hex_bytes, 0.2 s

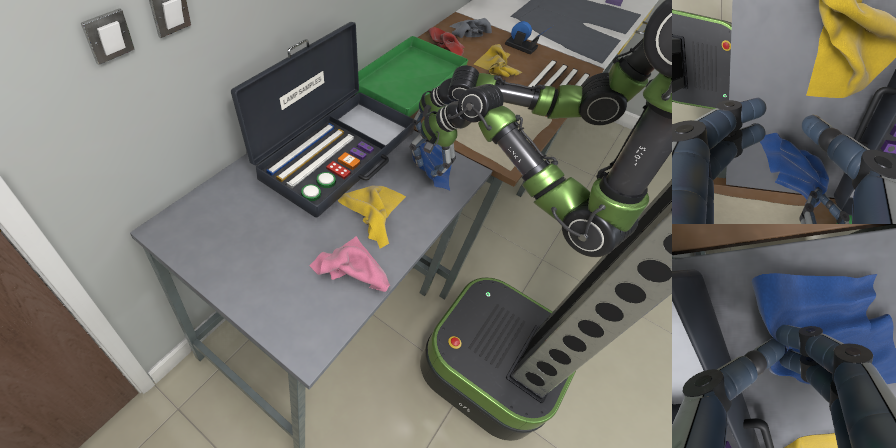R 336 898 1115, 0 100 0, 76 0 -65, 0, tips 0 -8 144, 12 3 146, -12 3 146. L 285 779 850, -1 100 0, -84 -1 55, 29, tips 0 24 146, 12 -23 147, -12 -22 146. Base. Camera 1761, 4 77 63, 100 -5 0

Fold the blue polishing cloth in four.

8007FB80A800800800FFF800800800800800800800800800800800800800800800C56800800800800800800800800800800800800
